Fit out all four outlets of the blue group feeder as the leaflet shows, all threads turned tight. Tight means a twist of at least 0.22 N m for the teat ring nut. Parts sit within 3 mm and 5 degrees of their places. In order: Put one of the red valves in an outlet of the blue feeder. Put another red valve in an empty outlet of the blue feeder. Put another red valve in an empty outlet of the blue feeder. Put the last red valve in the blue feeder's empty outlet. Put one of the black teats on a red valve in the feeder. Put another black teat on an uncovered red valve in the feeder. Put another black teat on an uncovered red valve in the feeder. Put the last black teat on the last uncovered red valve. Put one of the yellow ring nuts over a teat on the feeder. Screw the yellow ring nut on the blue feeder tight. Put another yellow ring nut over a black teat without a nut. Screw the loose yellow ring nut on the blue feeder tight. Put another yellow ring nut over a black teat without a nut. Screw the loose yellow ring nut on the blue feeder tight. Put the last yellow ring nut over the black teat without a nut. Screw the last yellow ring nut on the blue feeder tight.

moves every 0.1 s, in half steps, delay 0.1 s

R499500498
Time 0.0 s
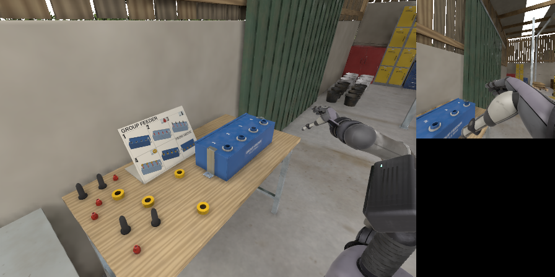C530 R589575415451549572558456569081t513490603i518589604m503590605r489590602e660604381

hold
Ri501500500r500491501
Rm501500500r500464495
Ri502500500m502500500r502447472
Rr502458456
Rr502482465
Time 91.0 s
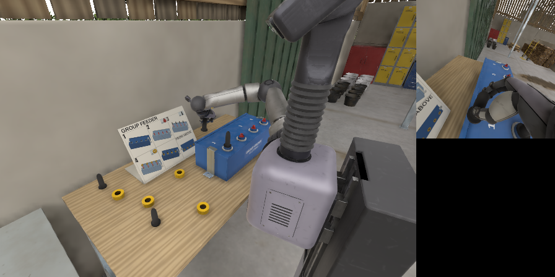C530 R500612490473586543585501553019t512522604i520554605m505555605r492534553e563559443

B481497448
B484497457
B488498467
B492499477
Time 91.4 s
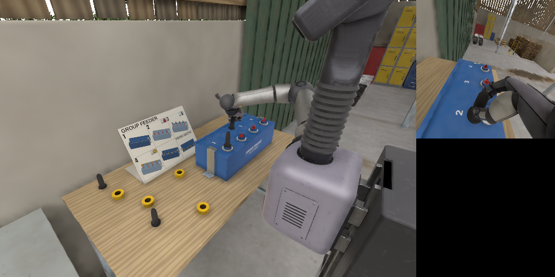C530 R535612494480586547592501538019t512522604i520554605m505555605r492534553e589559436

B495499487
hold
hold
hold
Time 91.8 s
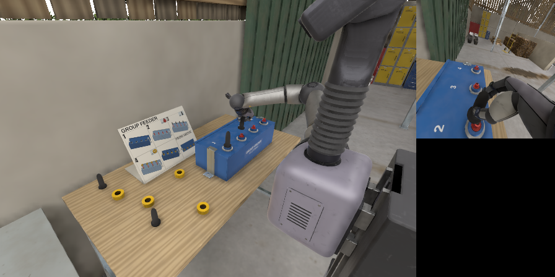C530 R545612493482586548594500534019t512522604i520554605m505555605r492534553e596559434

hold
hold
R504502486500502500500
R509508477499504498500
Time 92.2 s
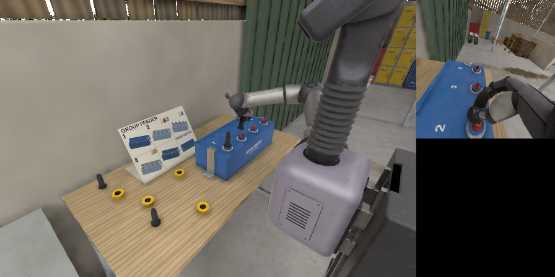C530 R544613494482586548594500534019t512522604i520554605m505555605r492534553e596559434

R509512477
R507514484500504500500
R503512492
hold
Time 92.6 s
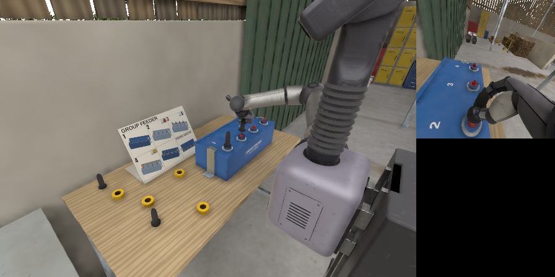C530 R546615490484586548595500532019t512522604i520554605m505555605r492534553e597560434

R500500497
hold
hold
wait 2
R495506497502504493500
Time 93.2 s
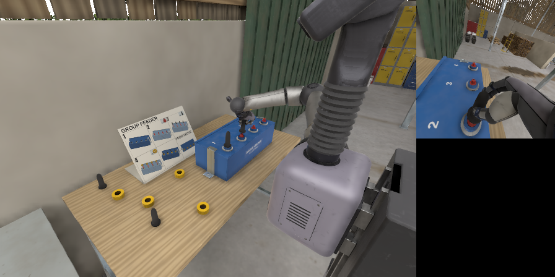C530 R546616490484586548595500531019t512522604i520554605m505555605r492534553e597560434

R490512495504506489500
R489518494502506490500
R493520495
R499522496
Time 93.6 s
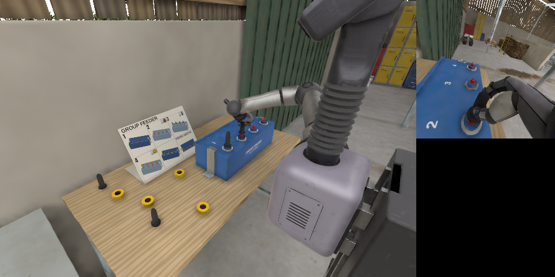C530 R545618490490586550596495529019t512522604i520554605m505555605r492534553e593560435

R503522497
R500520497
R499516498
R499510498
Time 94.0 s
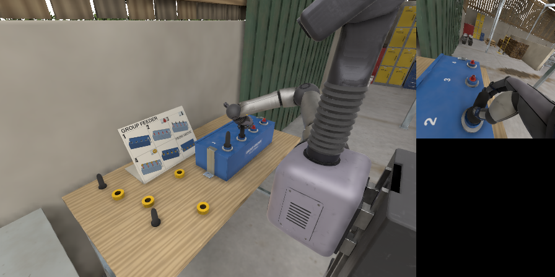C530 R545622490490586549596495528019t512522604i520554605m505555605r492534553e592561435

hold
R500500497
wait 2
Rt499501500i500499500
R499498498t500499500i500499500
R499496498t500498500i500502500m500502500
R499492498t500497500i500503500m500503500
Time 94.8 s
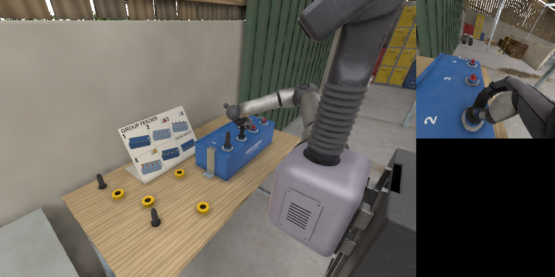C530 R545623490490586549596495528020t512522604i520554605m505555605r492534553e592561435

R499478498502500499500t500496500i500505500m500505500
R500460497t500493500i500509500m500508500r500500501
R499442498500498500500t500488500i500514500m500513500
R500434503500494500500r500499502
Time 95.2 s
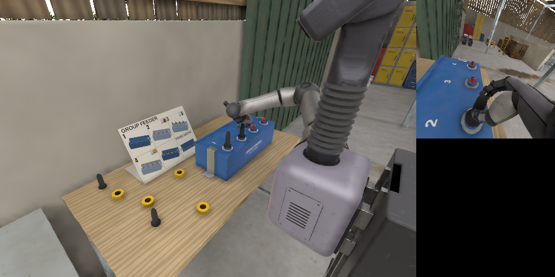C530 R545619490490586550596495528034t512516604i520562605m505562605r492534554e592560435

R499450517500488500500
R501474528501484502500
R501490526500486503500
hold
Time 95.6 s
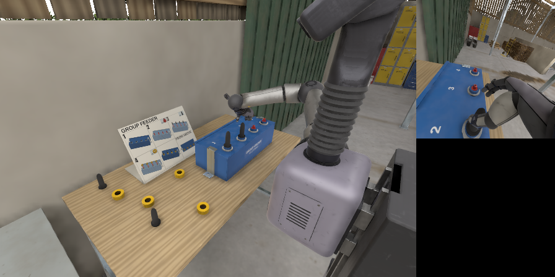C530 R545611493486586549593495535050t512508604i520571605m505571605r492533555e595558434

R500498503500498500500
hold
hold
hold
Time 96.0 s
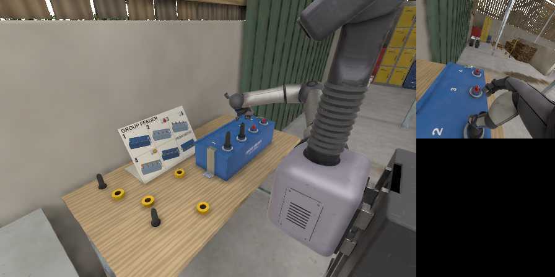C530 R545611494485586548593496537051t512507604i520571605m505571605r492533555e596558434

hold
hold
R497500497
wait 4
B501500505
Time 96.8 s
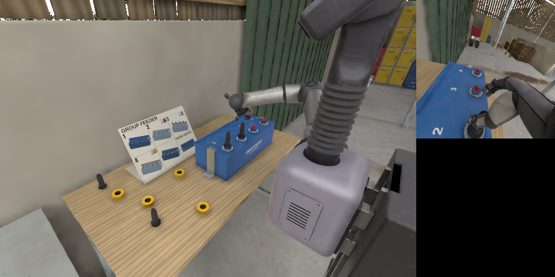C530 R545611494485586548593496537051t512507604i520571605m505571605r492533555e596558434

B504501515
B507501526
B510502536
B512502545
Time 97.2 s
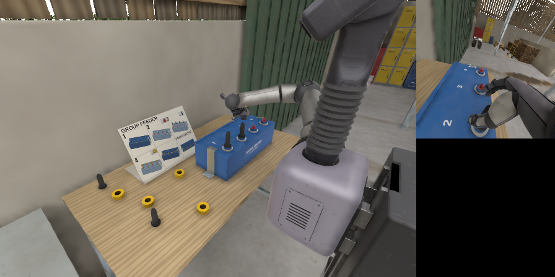C530 R537611494483586548591496541051t512507604i520571605m505571605r492533555e590558436

B514503553
B516503561
B518504567
B519504572
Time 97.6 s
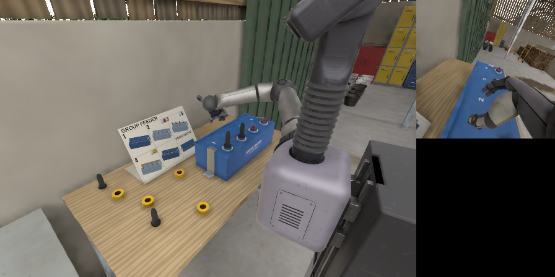C530 R505611490475586544583496555051t512507604i520571605m505571605r492533555e567558441

B520504575
B521504577
B521504578
B520505577
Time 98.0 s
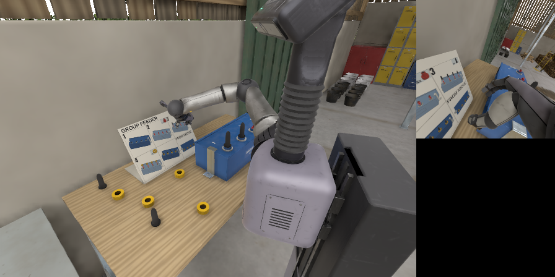C530 R461611477466586537569496572051t512507604i520571605m505571605r492533555e533558443

B519505575
B518504571
B517503565
B516503559
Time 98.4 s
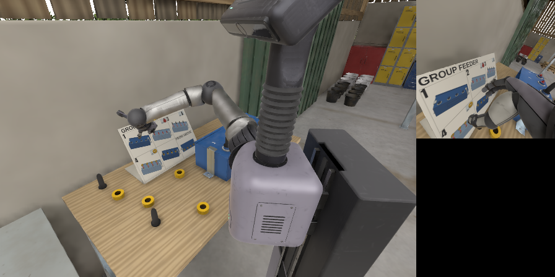C530 R422611452458586529550495586051t512507604i520571605m505571605r492533555e499558436

B514503551
B511502543
B509501533
B506501523
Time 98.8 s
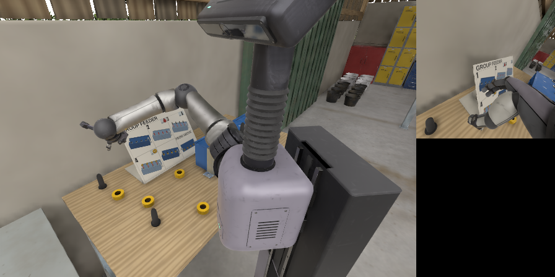C530 R398612431454586522536495593051t512507604i520571605m505571605r492533555e477558427

B503501513
hold
hold
hold
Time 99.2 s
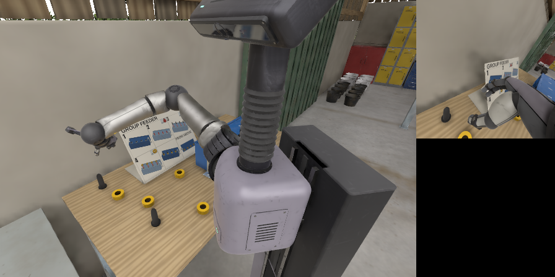C530 R392611424453586519531496595051t512507604i520571605m505571605r492533555e471558424

hold
hold
R477510517498488501500
R453524535498476501500
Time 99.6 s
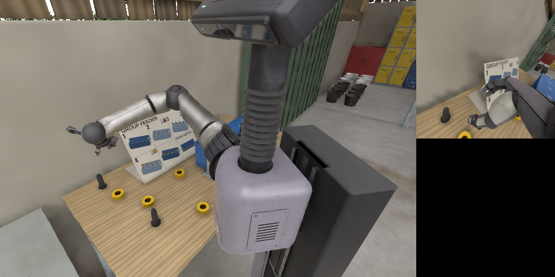C530 R392611424453586519531496595051t512507604i520571605m505571605r492533555e471558424

R431554554496466501500
R420578558497460503500
R427600553497464503500
R442610542497468503500
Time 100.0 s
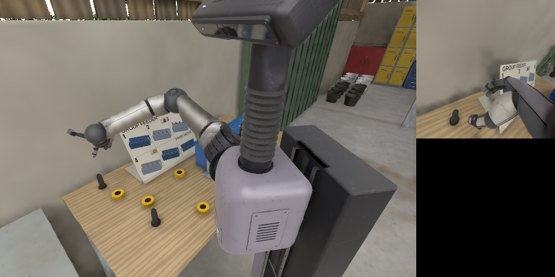C530 R381620432450586509514498599051t512507604i520571605m505571605r492533555e469562424

R461610528498476501500
R476602518498482501500
R488590510498488501500
R492576507
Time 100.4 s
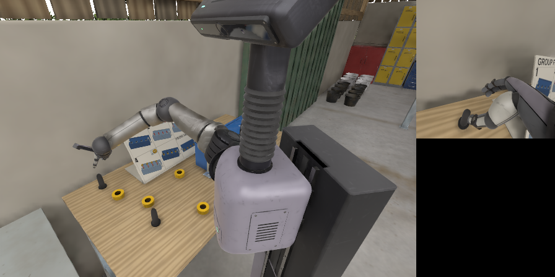C530 R373639438449586500498499600051t512507604i520571605m505571605r492533555e463569420

R497560503498496501500
R500544500
R502524499501498502500
R502510499
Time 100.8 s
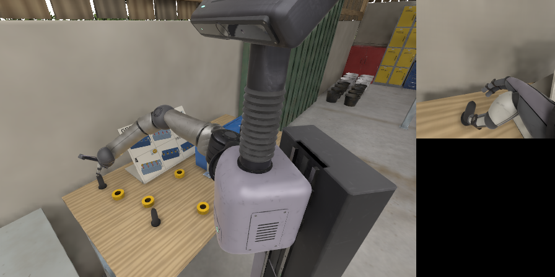C530 R371651439449586497495501600051t512507604i520571605m505571605r492533555e459575418

hold
hold
hold
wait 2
R496510501t500506500i500495500m500495500
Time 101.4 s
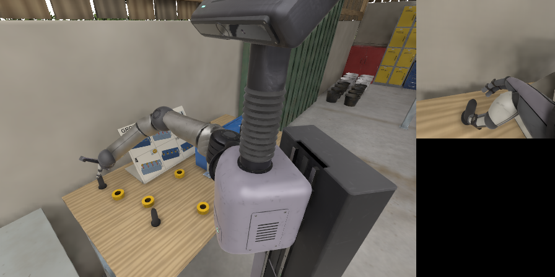C530 R371653439448586497494500600051t512507604i520571605m505571605r492533555e459576417

R491524505
R487536506i500495500m500495500
R485538505t500504500i500495500m500496500
R487534500t500504500i500495500m500496500
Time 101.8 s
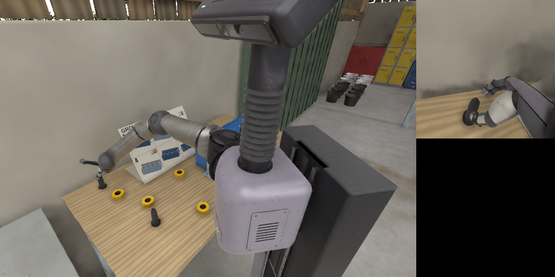C530 R369658440449586497495500600040t512513604i520565605m505565605r492533555e457578415

R489530499t500504500i500495500m500496500
R493524498t500504500i500495500m500496500
R499518498t500504500i500495500m501496500
R502510499500500500500t500504500i500495500m501496500
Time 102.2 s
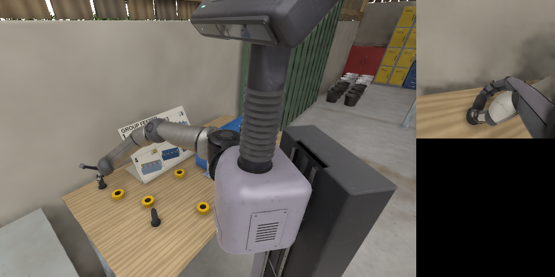C530 R367663440449586497494500600030t513517604i520559605m505560605r492533555e454584410

Rt500504500i500495500m500496500
Rt500504500i500495500m500496500
Rt500504500i500494500m500496501
Rt500499500i500499500m500496501
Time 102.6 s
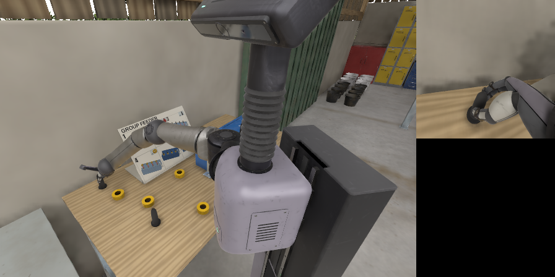C530 R367665440449586497494500600021t513521605i520554606m505555605r492533555e453585410

Rm500495500
Rm500494499
Rt500505499i500496499m500499499
Rt500507499r500501499
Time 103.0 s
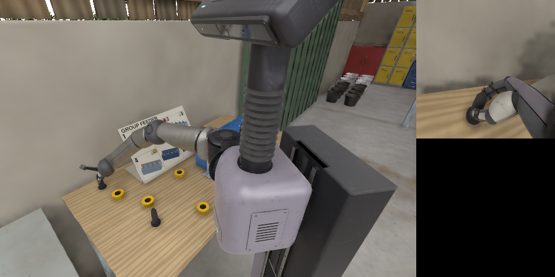C530 R367665440449586497494500600021t513519605i520553606m506551606r492533555e453585410

Rt500506499r500500498
Rr500500498
Rr500500498
Rm500498499
hold
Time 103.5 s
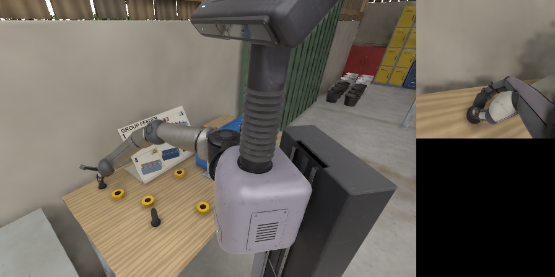C530 R367665440449586497494500600019t512521604i520552606m506552605r492534553e453585410

hold
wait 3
R502496499
hold
hold
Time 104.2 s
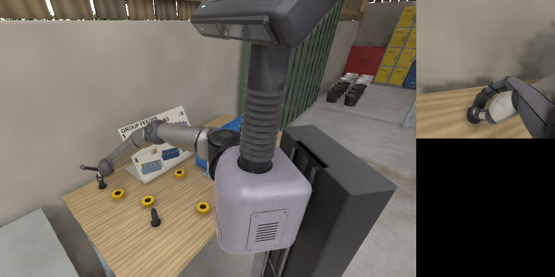C530 R367665440449586497494500600018t512521604i520552606m506552605r492534553e453585410

R504464499
R504428499500502500500
R511388498500506500500
R521364497500508500500e547426552
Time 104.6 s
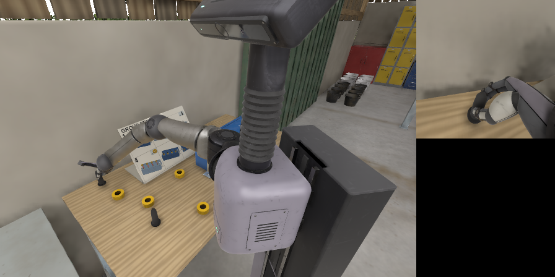C530 R368657440449586498495500600018t512521604i520552606m506552605r492534553e455581412

R537352497500512500500
R551352498500516500500
R572364498500520500500
R591376498500526500500
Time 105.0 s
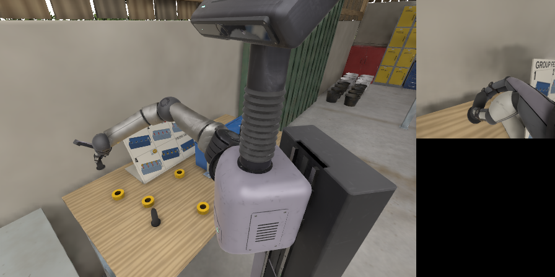C530 R374632440448586502503500600018t512521604i520552606m506552605r492534553e465568421

R608398497499528498500t502504499i499497499m500499500
R615420496499530498500
R607450495500528500500
R588472495502524499500
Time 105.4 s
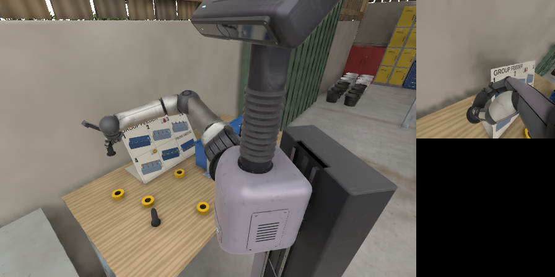C530 R393614440449586510520501598018t513521604i520552605m506552605r492534553e480565431

R556490497502516499500
R527496498
hold
hold
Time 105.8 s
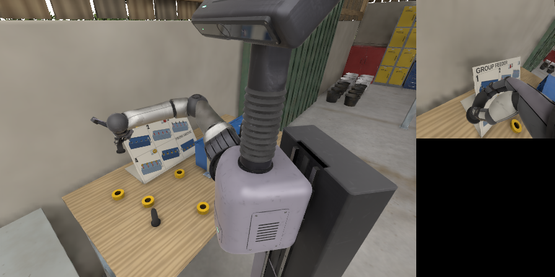C530 R402612440450586515528500596018t513521604i520552605m506552605r492534553e488571435

hold
hold
Rt500504500
R500500500
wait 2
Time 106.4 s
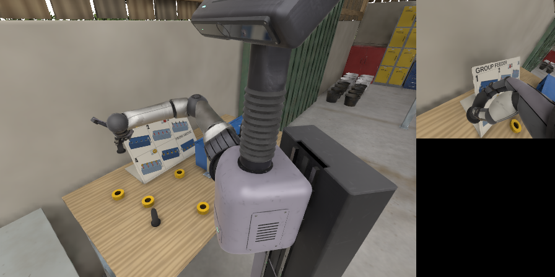C530 R402612440451586515529500596018t513521605i520552605m506552605r492534553e488571435

hold
hold
B499499495
B497497485
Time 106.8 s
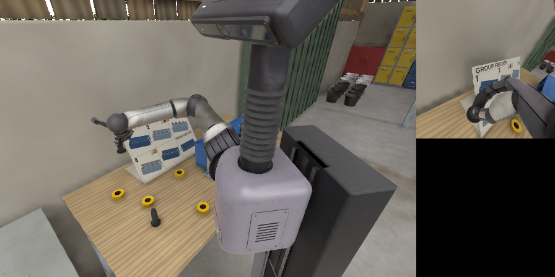C530 R402612440451586515529500596018t513521605i520552605m506552605r492534553e488571435

B494494474
B491492464
B489491455
B487489446
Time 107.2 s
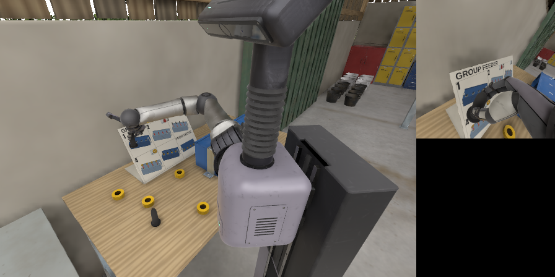C530 R415612455453586519537500593018t513521605i520552605m506552605r492534553e498571441

B486488439
B484487433
B483486428
B482485424
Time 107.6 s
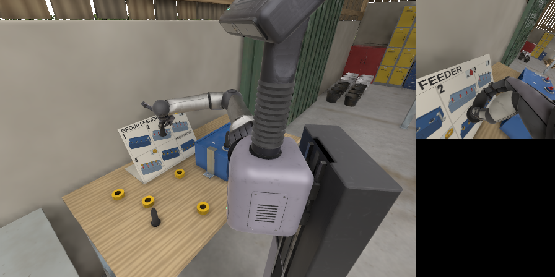C530 R447612482457586528554500584018t513521605i520552605m506552605r492534553e524571451

B481485422
B481484422
B482485423
B482485425
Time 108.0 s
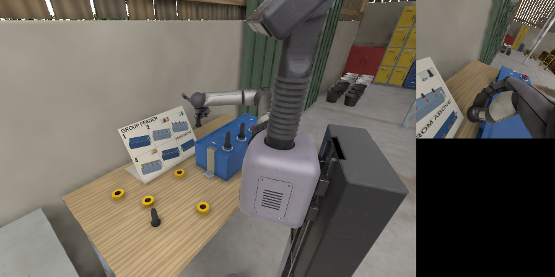C530 R493612505465586537573500569018t513521605i520552605m506552605r492534553e560571458

B483486429
R499498496 B485487435
Rt499504499 B486489441
B488490448
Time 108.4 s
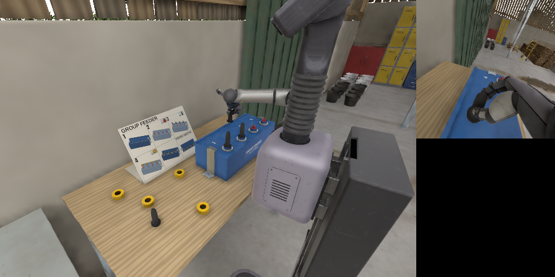C530 R537612517473586544586500552018t513521605i520552605m506552605r492534553e593571456

B490491457
B492493467
B495495477
B498497487
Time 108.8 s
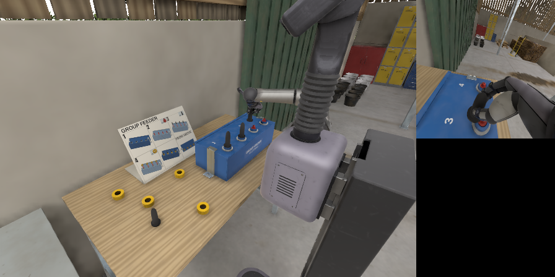C530 R561612519479586547591500542018t512521605i520552605m506552605r492534553e614571451

hold
hold
Rt502504499
hold
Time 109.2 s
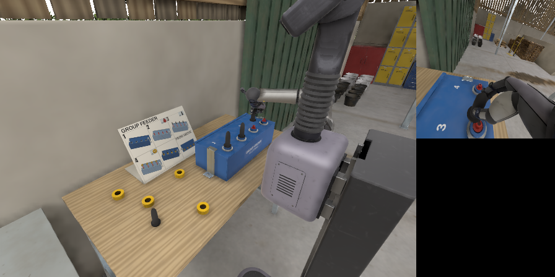C530 R565612519480586547592500539018t512521605i520552605m506552605r492534553e617571450

hold
R503502485500506500500
R505508472500512500500
R505514469500514500500
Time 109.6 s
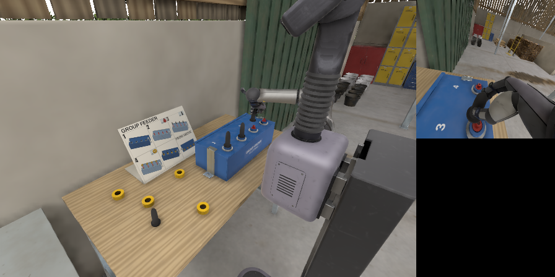C530 R566613518481586548593500538018t513521604i520552605m506552605r492534553e617571450

R506518476500512500500
hold
R502506493
hold
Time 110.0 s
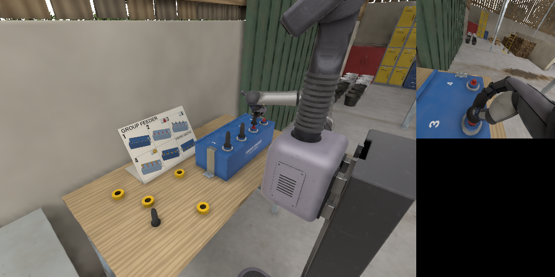C530 R567615514484586549595500532018t513521604i520552605m506552605r492534553e617572450

hold
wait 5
R496498498
hold
hold
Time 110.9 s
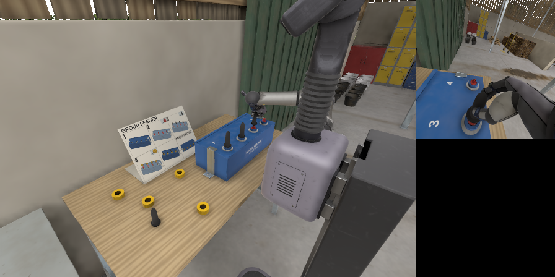C530 R567616514484586549595500532018t513521604i520552605m506552605r492534553e617572450

R499498498
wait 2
R502504499498500501500
R503512497497498503500
R503520497
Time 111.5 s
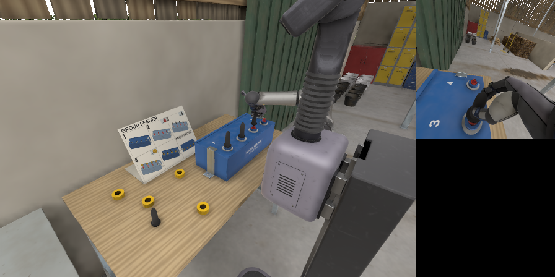C530 R567616514483586548595501532018t513521604i520552605m506552605r492534553e617572450

R502520499
R499520498
R499520498
R499520498
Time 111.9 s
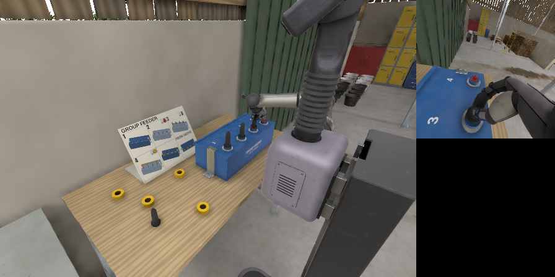C530 R567620514482586547595502532018t513521604i520552605m506552605r492534553e618573450

R499516498
hold
R500504497
R500502497
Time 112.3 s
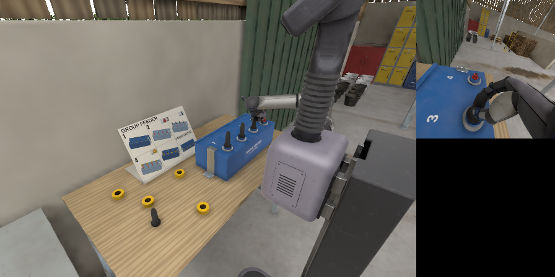C530 R567623514482586547595502532018t513521604i520552605m506552605r492534553e617573450

hold
hold
R499500498t500503500i500498500
R499498498t500501500i500499500
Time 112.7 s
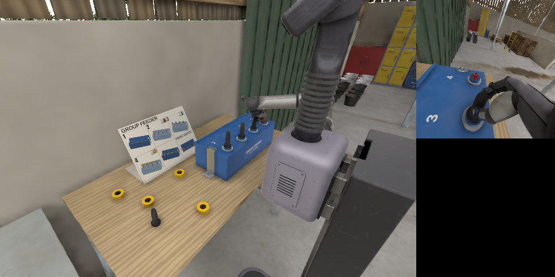C530 R567623514482586547595502532018t513521605i520552606m506552605r492534553e617573450

Rt500499500i500501500m500501500
R499492498t500498500i500502500m500503500
R499466498t500497500i500504500m500504500
R495438494500496500500t500496500i500505500m500505500
R475422477500482500500t500489500i500514500m500513500r500500501
